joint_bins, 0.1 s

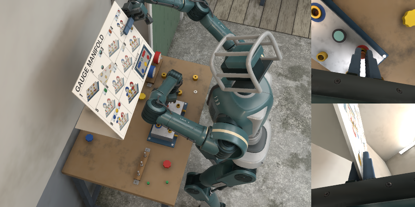R joints 119 22 -82 53 -8 60 -24, 518 23 641, -3 100 0, -87 -2 50, 3. L joints 103 -3 -113 99 -90 72 -50, 379 -57 77, 18 10 -98, 50 -87 0, 11. Torso joints 386. Base. Camera 80 984 1784, 17 -51 -85, -95 -30 -1

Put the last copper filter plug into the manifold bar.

128 128 128 128 128 128 128 0 127 127 127 128 127 127 128 0 128 128 128 128
